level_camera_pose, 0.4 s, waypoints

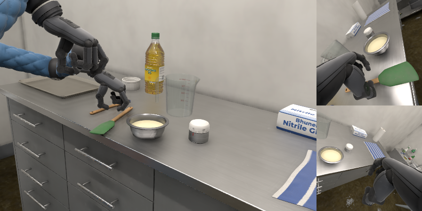R -171 162 667, 0 100 0, 100 0 -7, 19, tips 17 22 108, 26 71 109, 6 44 75, -13 40 66. L -145 353 967, 0 100 0, -100 0 8, 16, tips 17 -23 108, 26 -68 109, 6 -44 75, -13 -40 67. Camera 400, 1 32 95, 100 -3 0
R457540417500600500600500493019t500500500i500500500m500500500r500500500 L464588492500600500400500508016t500500500i500500500m500500500r500500500

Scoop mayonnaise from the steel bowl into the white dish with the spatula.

L463601492500600501400500507016t500501500r500501500
